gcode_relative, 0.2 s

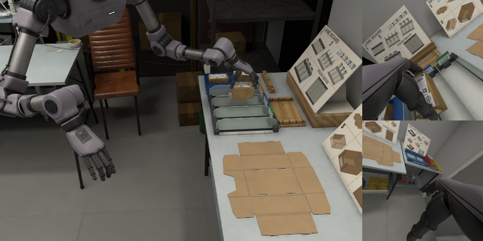R 468 -407 270, 0 0 -100, 100 0 0, 96, tips 15 -12 123, 26 105 124, 5 106 125, -16 106 122, -40 102 103. L 500 450 153, 1 0 -100, -77 -64 -1, 96, tips 14 10 124, 26 -105 125, 5 -102 125, -16 -102 122, -38 -95 107. Base. Camera 1181 -862 1016, -51 62 -59, 78 62 -2

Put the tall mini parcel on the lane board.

T2 G91 G1 X7.1 Y-16.6 Z-0.2 A-0.5 B0.0 C0.5 S83.0
